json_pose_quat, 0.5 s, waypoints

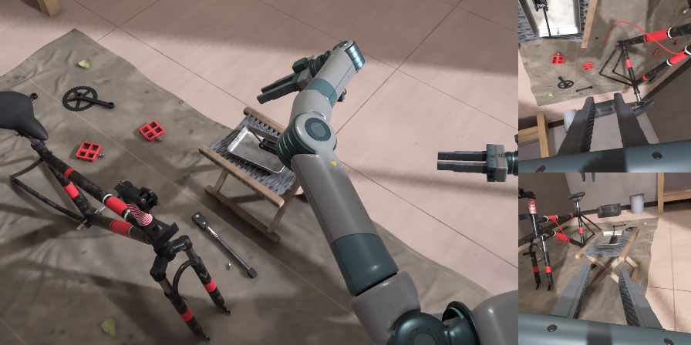R 649 -87 435, 33 91 -26, 85 -41 -33, 45. L 817 409 583, 20 77 -61, -89 40 21, 30. Camera -166 537 1596, 58 -7 -81, -11 -99 1
{"right": {"position": [0.649, -0.087, 0.435], "rotation": [0.430, -0.719, -0.334, -0.432], "gripper": 0.045}, "left": {"position": [0.817, 0.409, 0.583], "rotation": [0.308, -0.452, 0.776, 0.313], "gripper": 0.030}}

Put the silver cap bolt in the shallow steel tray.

{"right": {"position": [0.650, -0.087, 0.435], "rotation": [0.427, -0.718, -0.335, -0.435]}, "left": {"position": [0.760, 0.484, 0.673], "rotation": [0.220, -0.478, 0.803, 0.282], "gripper": 0.031}}
